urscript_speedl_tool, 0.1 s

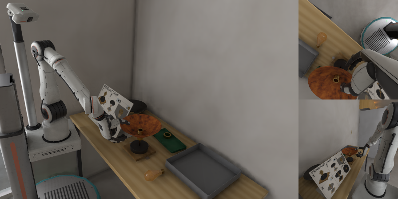R -89 704 1074, 72 33 62, -25 95 -21, 62, tips 21 25 177, 34 108 178, 8 108 178, -14 57 94, -31 55 84. Camera 905, 3 42 91, 100 -8 0

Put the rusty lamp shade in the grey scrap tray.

speedl(in_tool([0.000, 0.000, 0.000, 0.00, 0.00, 0.00]), a=5)
rq_move(186)
set_thumb([0.002, 0.036, 0.001])
set_index([0.009, -0.034, -0.010])
set_middle([-0.004, -0.034, -0.015])
set_ring([0.000, 0.000, 0.000])
set_little([0.000, 0.000, 0.000])
